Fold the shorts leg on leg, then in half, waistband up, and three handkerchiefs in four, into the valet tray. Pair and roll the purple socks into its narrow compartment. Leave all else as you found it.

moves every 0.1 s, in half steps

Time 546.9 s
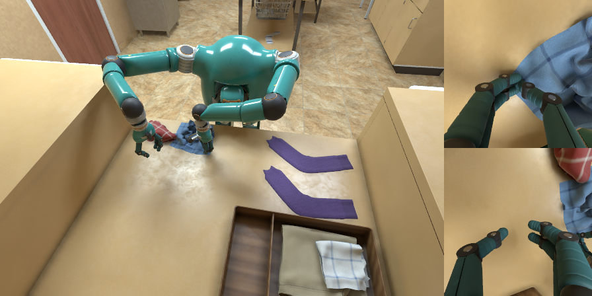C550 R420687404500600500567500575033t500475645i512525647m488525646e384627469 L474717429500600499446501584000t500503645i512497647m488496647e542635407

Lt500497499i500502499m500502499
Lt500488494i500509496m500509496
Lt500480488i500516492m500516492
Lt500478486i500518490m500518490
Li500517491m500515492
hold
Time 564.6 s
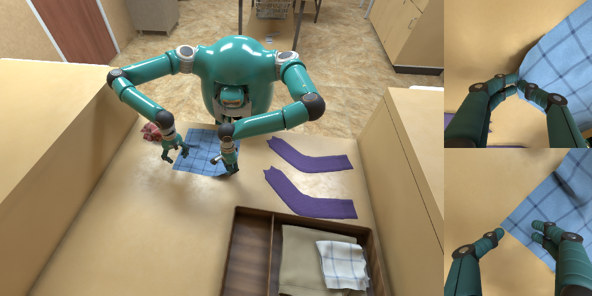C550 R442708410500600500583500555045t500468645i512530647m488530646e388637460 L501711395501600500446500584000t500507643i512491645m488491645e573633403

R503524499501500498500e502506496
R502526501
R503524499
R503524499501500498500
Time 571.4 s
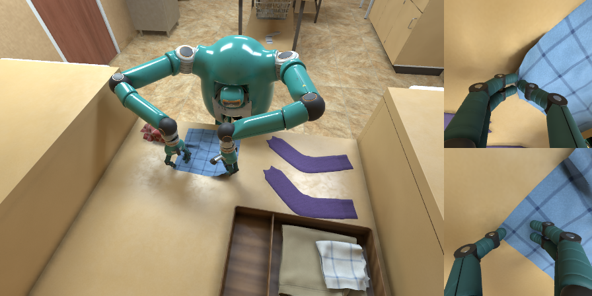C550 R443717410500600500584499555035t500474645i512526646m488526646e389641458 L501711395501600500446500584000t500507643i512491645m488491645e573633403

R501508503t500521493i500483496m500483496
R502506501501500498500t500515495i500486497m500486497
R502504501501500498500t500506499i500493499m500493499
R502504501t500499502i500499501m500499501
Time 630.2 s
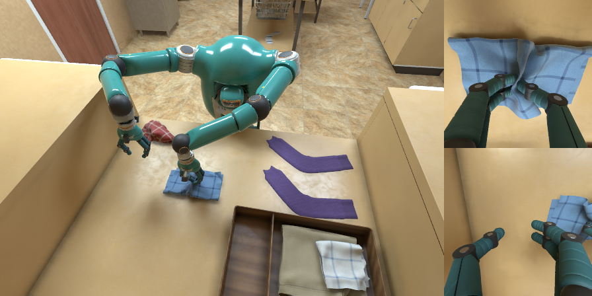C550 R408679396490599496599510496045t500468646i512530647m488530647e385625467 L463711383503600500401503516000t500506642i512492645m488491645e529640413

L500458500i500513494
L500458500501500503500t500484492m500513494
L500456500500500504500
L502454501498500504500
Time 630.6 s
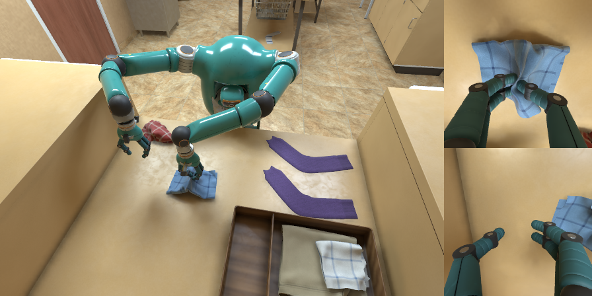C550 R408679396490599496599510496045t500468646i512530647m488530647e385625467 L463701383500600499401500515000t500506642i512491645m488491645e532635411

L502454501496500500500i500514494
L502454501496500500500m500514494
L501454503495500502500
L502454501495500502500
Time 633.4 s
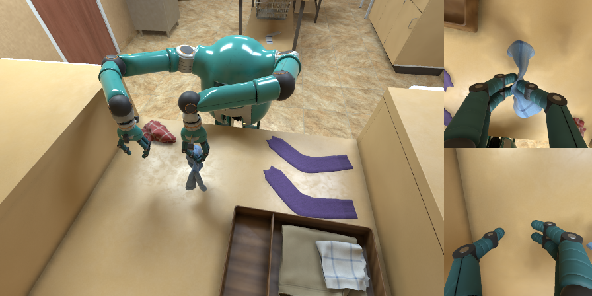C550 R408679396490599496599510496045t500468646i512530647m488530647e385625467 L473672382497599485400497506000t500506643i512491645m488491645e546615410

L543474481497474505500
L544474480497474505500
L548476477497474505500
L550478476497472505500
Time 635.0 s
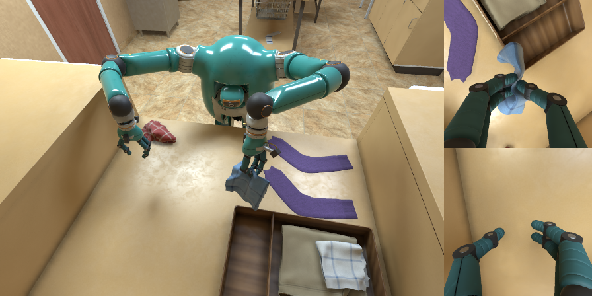C550 R408679396490599496599510496045t500468646i512530647m488530647e385625467 L522660355494596473432476431000t500506642i512491645m488491645e587610411

L566496459497470510500
L564498458497472510500
L565498461496472507500
L567500460496474507500
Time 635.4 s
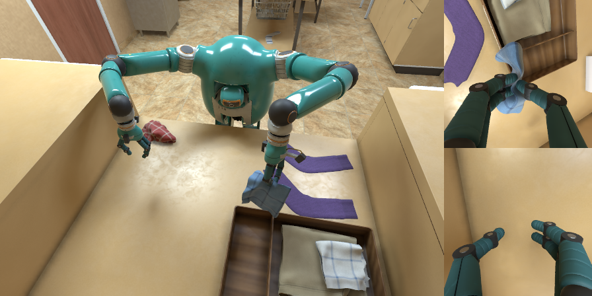C550 R408679396490599496599510496045t500468646i512530647m488530647e385625467 L536659346494595470449471419000t500506642i512491645m488491645e595611413

L570502459497476510500
L575504458497478510500e530504511
L577506458496478507500
L572506460496480507500
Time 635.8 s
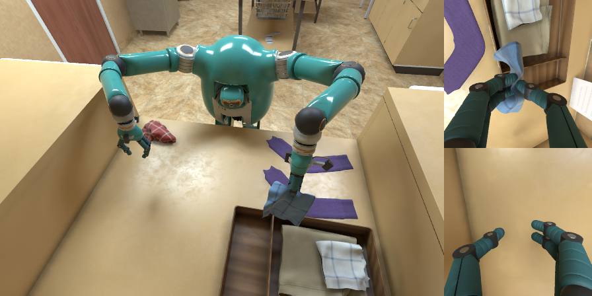C550 R408679396490599496599510496045t500468646i512530647m488530647e385625467 L552660337493594467466466412000t500506642i512491645m488491645e601613415

L563510465496480507500
L547512470496480507500
L531516478496482507500
L514524485497488505500
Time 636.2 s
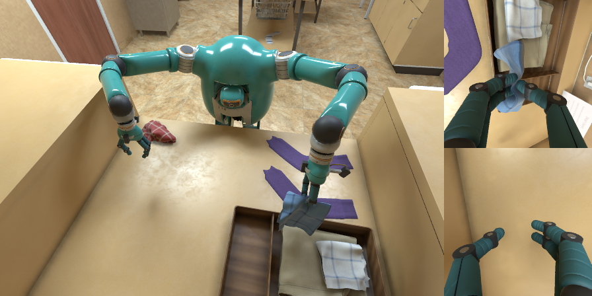C550 R408679396490599496599510496045t500468646i512530647m488530647e385625467 L561663331492593464480463409000t500506642i512491645m488491645e604615416

L505536491i500515493
L498552495
L498556495
L499538497
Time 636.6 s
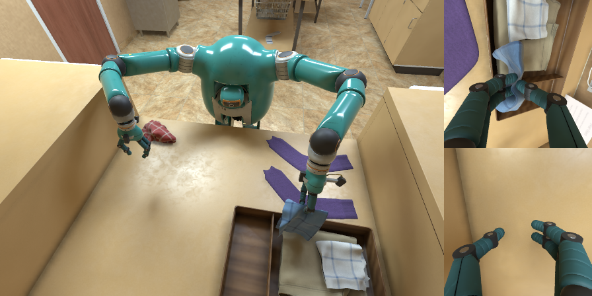C550 R408679396490599496599510496045t500468646i512530647m488530647e385625467 L561674330492593463481463409000t500506642i512492645m488491645e605620415

hold
hold
hold
L500500500
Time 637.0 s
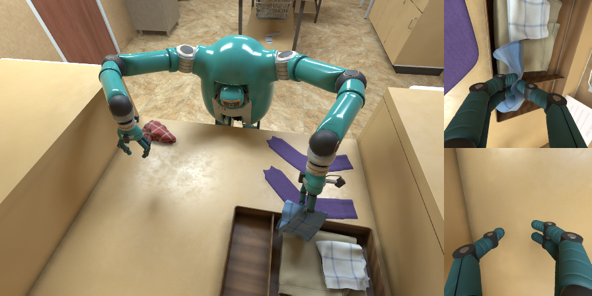C550 R408679396490599496599510496045t500468646i512530647m488530647e385625467 L561674330492593463481462409000t500506642i512492645m488491645e605620415

hold
hold
hold
hold
hold
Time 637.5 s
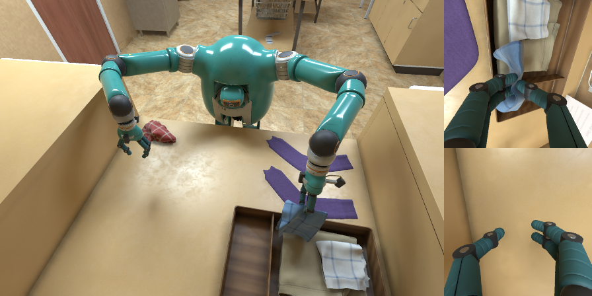C550 R408679396490599496599510496045t500468646i512530647m488530647e385625467 L561674330492593463481462409000t500506642i512492645m488491645e605620415

hold
hold
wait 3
L512500495
L522500491
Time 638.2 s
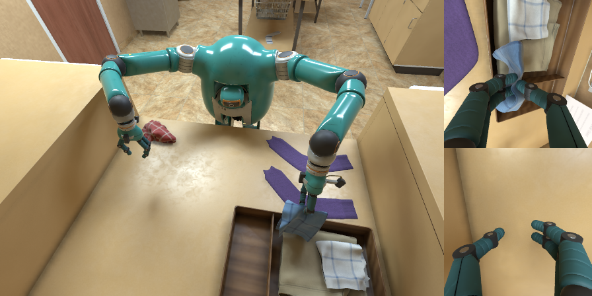C550 R408679396490599496599510496045t500468646i512530647m488530647e385625467 L562674329492593463480462409000t500506642i512492645m488491645e606620415

L522502488
L513504488497500501500
L505512485495500502500
L505520482493500501500
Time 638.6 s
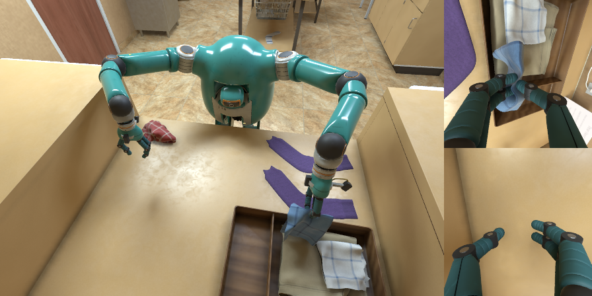C550 R408679396490599496599510496045t500468646i512530647m488530647e385625467 L565675327492592462481461410000t500506642i512492645m488491645e606622415

L501526480493500501500
L498530477493500501500
L497532476492500503500
L496530478492500503500
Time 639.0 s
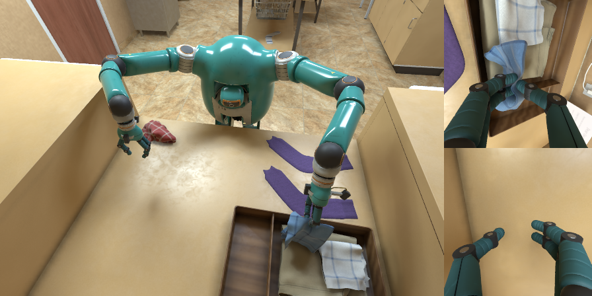C550 R408679396490599496599510496045t500468646i512530647m488530647e385625467 L565682322491590457481456412000t500506642i512492645m488491645e605625413

L496528478493500501500
L494528477493500501500
L494526477492500503500
L496526478492500503500
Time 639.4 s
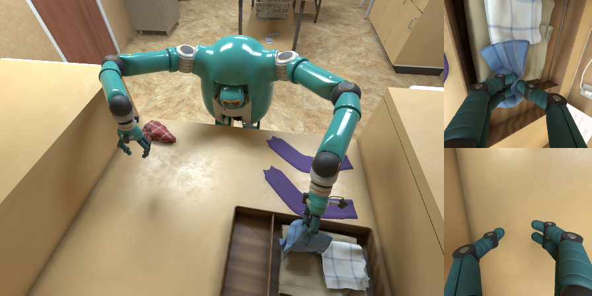C550 R408679396490599496599510496045t500468646i512530647m488530647e385625467 L564688317490587452482451415000t500506642i512492645m488491645e603629411

L494524477491500500500
L494526477493500501500
L494526477493500501500
L494524477493500501500
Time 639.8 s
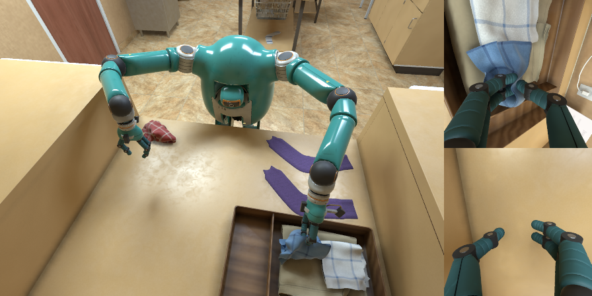C550 R408679396490599496599510496045t500468646i512530647m488530647e385625467 L563692312489585448482447417000t500506642i512492645m488491645e600633410

L494524477493500501500
L494522477493500501500
L496522478495498502500
L493522478495500502500
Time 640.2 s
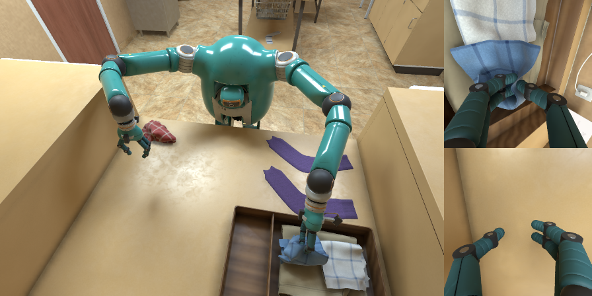C550 R408679396490599496599510496045t500468646i512530647m488530647e385625467 L561698307488582444483443420000t500506642i512492645m488491645e597638408

L493520478495500502500
L495518479495500502500
L497518480495500502500
L496516482496500500500
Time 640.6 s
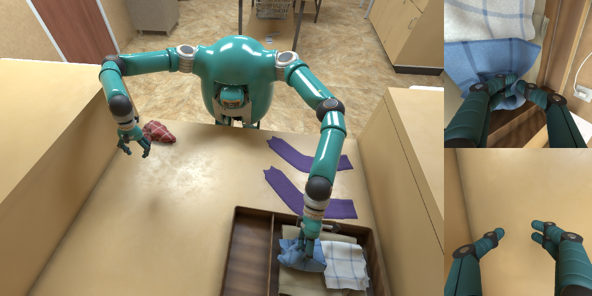C550 R408679396490599496599510496045t500468646i512530647m488530647e385625467 L560702302487580441484439422000t500506642i512492645m488491645e592642406

L496510489496500500500
hold
hold
hold
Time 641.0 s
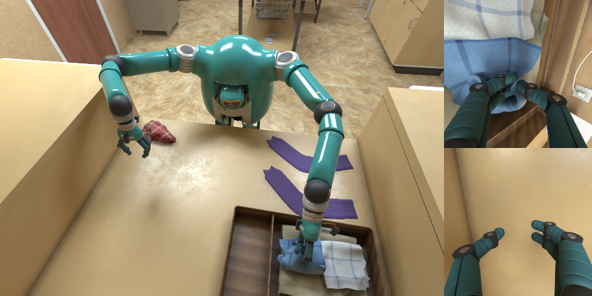C550 R408679396490599496599510496045t500468646i512530647m488530647e385625467 L559703301487578439484438423000t500506642i512492645m488491645e591643406

hold
L500500496
L499500493496500500500
L497502492493500501500
L497504492492500503500
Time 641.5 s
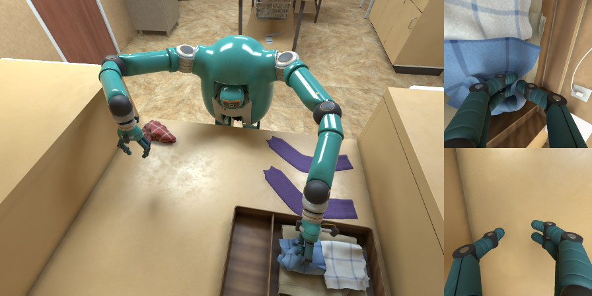C550 R408679396490599496599510496045t500468646i512530647m488530647e385625467 L559703299487577437484436425000t500506642i512492645m488491645e591644406

L498502490
L498502490495500502500i500514494
L497498492495500502500t500490495i500510496m500509496
L498498495496500500500t500502500i500500499m500500499
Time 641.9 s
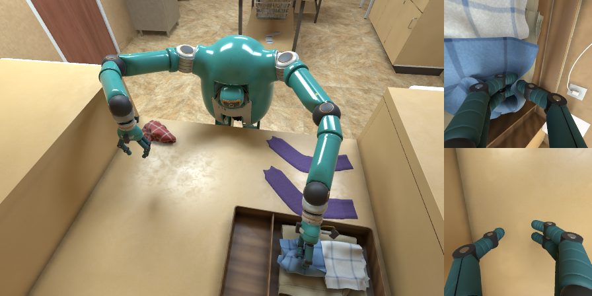C550 R408679396490599496599510496045t500468646i512530647m488530647e385625467 L559704297486574434485433428000t500506643i512491645m488491645e590645406

L498496495496500500500t500511503i500493501m500493502
L498496495496500500500t500511503
L498496495497500501500t500513503i500490502m500490502
L498496495496500503500t500506501i500495501m500495501
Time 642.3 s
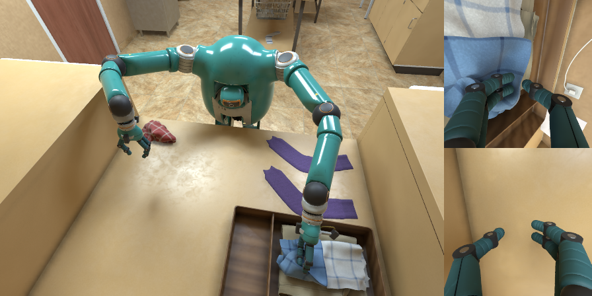C550 R408679396490599496599510496045t500468646i512530647m488530647e385625467 L558703296486572432485431429012t500515645i512486646m488486646e590645405

L498496495495500502500t500506500i500493500m500494500
L501498494t500503500i500496500
L499496493497500501500t500505500i500494500m500494500
L498496495496500500500i500497500m500496500
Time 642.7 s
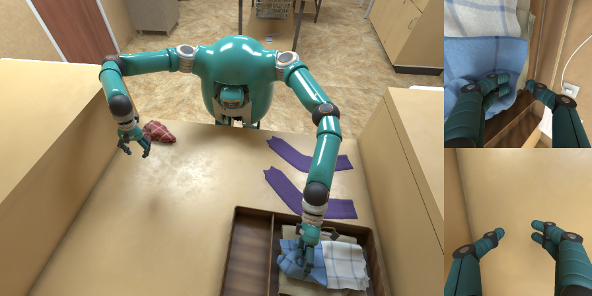C550 R408679396490599496599510496045t500468646i512530647m488530647e385625467 L558702295485570430486429431027t500523646i512478647m488479647e590646405

L499496493496500500500t500505500i500495500m500494500
L499496493495500502500t500504500i500496500
L497500485492500503500m500497500
L497500479490500502500
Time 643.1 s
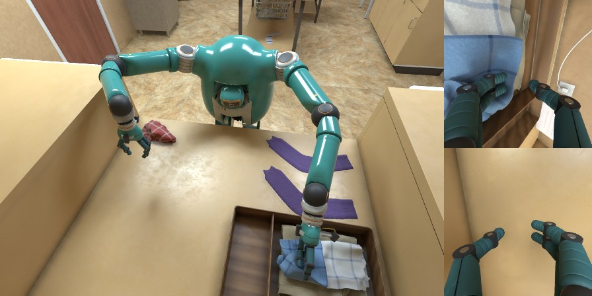C550 R408679396490599496599510496045t500468646i512530647m488530647e385625467 L558701293484567427486425435037t500528646i512474647m488473647e589646405

L495500479487500503500
L497494485486500502500
L499482493
L501466498497500501500
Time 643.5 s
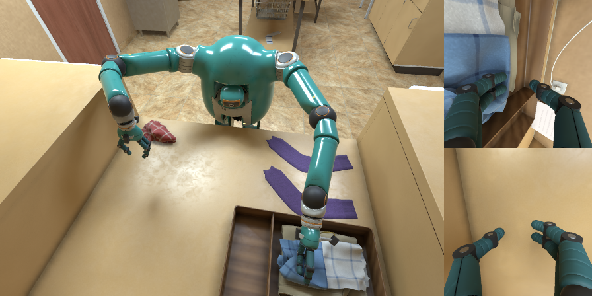C550 R408679396490599496599510496045t500468646i512530647m488530647e385625467 L557700289484561422487420441038t500528646i512473647m488473647e588648405

L500452504502500501500
L501448507504500500500
L500448509508500497500
L501456512512502495500
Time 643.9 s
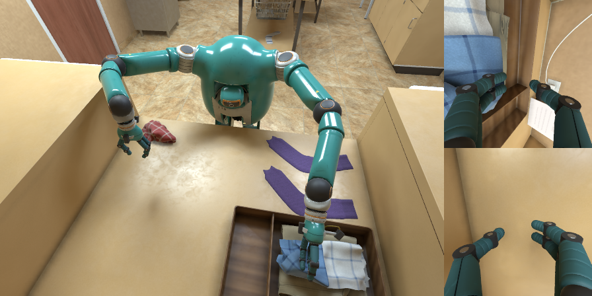C550 R408679396490599496599510496045t500468646i512530647m488530647e385625467 L557690290484562423487422439038t500528646i512473647m488473647e590641405

L498460517514504494500
L500462522516504495500
L497464528516504495500e501462503
L495466531517502493500e502462505
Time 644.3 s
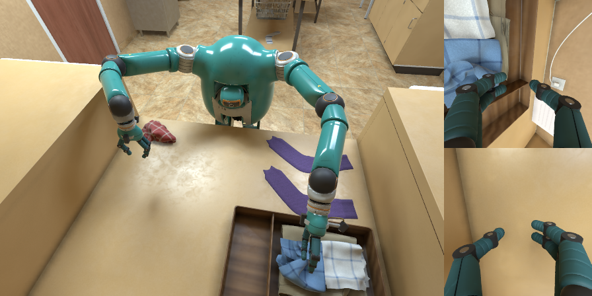C550 R408679396490599496599510496045t500468646i512530647m488530647e386625467 L557682294485570431482429432038t500528646i512473647m488473647e590634406

L495468536517502493500e504466504
L496474538516502495500
L495472540516504495500
L494478542516504495500
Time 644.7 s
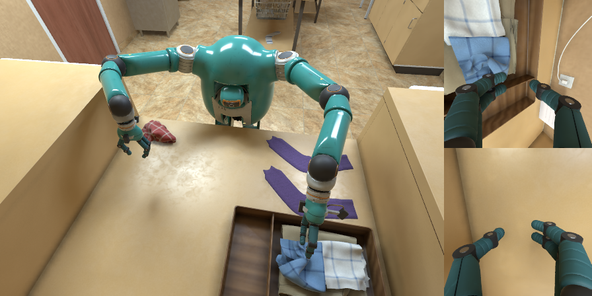C550 R408679396490599496599510496045t500468646i512530647m488530647e385625467 L556675304487580441477440424038t500528646i512473647m488473647e592627407

L493482541513502496500
L493486537512502495500
L497492523
hold
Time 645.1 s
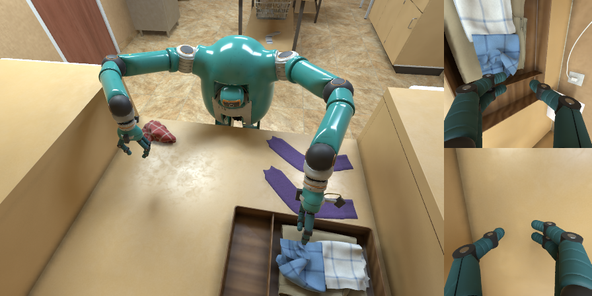C550 R408679396490599496599510496045t500468646i512530647m488530647e385625467 L555672311489584447474447420038t500528646i512473647m488473647e595624409

hold
L501500498502500501500
hold
hold
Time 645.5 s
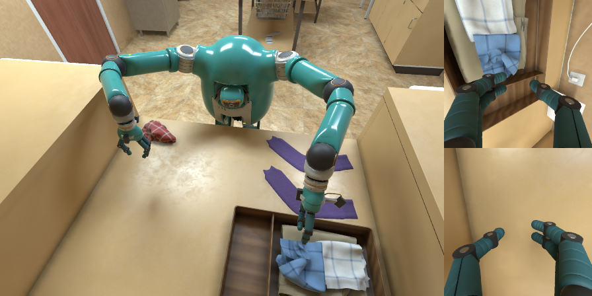C550 R408679396490599496599510496045t500468646i512530647m488530647e385625467 L555672311489585448474447419038t500528646i512473647m488473647e594624409

L511514496500498500500t500499500m500501500
L524528492t500495499i500504499m500504499
L534536490501496503500t500496500i500504500m500504500
L536534491500496504500t500495499i500504499m500504499
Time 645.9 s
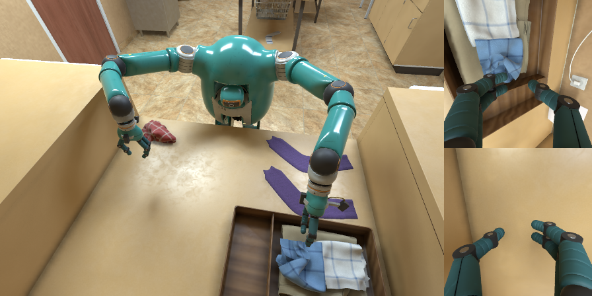C550 R408679396490599496599510496045t500468646i512530647m488530647e385625467 L559677310489585448476447419032t500525645i512476646m488476646e596626409

L537536489501496503500t500489497i500509498m500509498
L537538489501496503500t500495500i500504500m500505500
L535538489499496502500t500497501i500503501
L539538490499496502500t500499501i500502501m500502501
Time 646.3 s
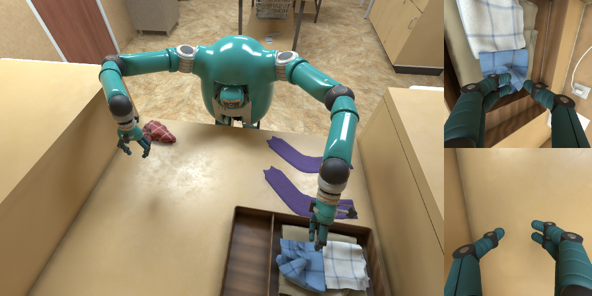C550 R408679396490599496599510496045t500468646i512530647m488530647e385625467 L567685308489585448479447418020t500518645i512481646m488481646e598631409

L534534490501496503500t500497501i500504501m500504501
L529530492501496503500i500504500m500504500
L516518495t500495499i500504499m500504499
Lt500499500i500502500m500502500
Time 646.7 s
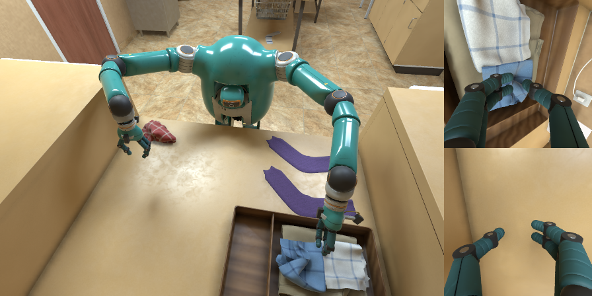C550 R408679396490599496599510496045t500468646i512530647m488530647e385625467 L573691306489585448482447417014t500516646i512484647m488485647e599635409

hold
hold
L500510500t500499500
L500520500t500499500m500501500
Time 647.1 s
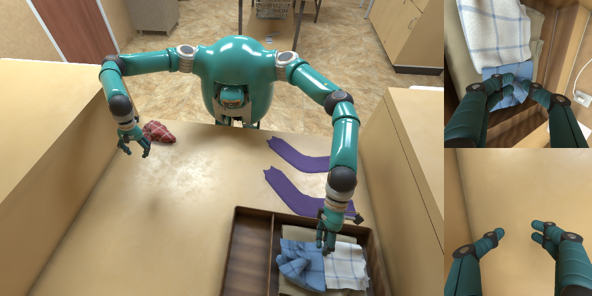C550 R408679396490599496599510496045t500468646i512530647m488530647e385625467 L573692306489585448482447417011t500514645i512486647m488486647e599635409

L499526502503500499500t500496499i500503499m500503499
L499524502t500500501i500501500m500501500
L500524500t500497499i500503499m500503499
L500524500503500499500t500500501i500502500m500501500
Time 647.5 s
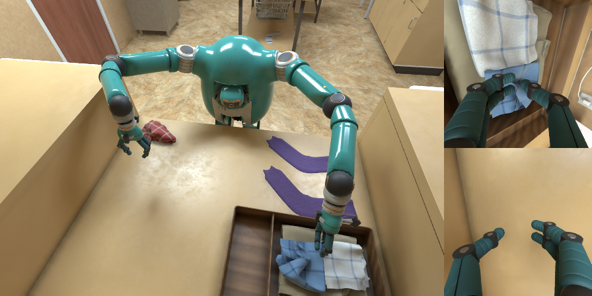C550 R408679396490599496599510496045t500468646i512530647m488530647e385625467 L573697306489585449482448416007t500512645i512488646m488488646e598638408

L500524500t500497499m500502500
L499524502t500499500i500502500
L500524500t500497499m500502500
L499522502503500499500t500501500i500499500m500499500
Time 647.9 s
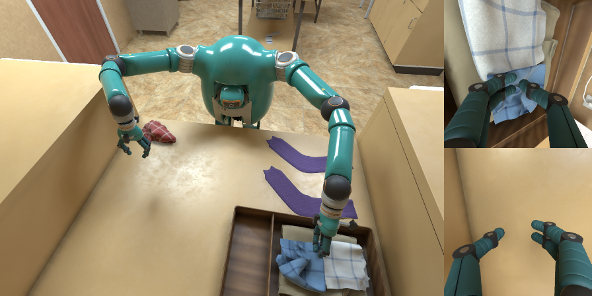C550 R408679396490599496599510496045t500468646i512530647m488530647e385625467 L573703306490586450482449416003t500510645i512490646m488490646e597641408

L495524502i500500501m500500501
L489524504
L485520503i500501500m500501500
L479512505
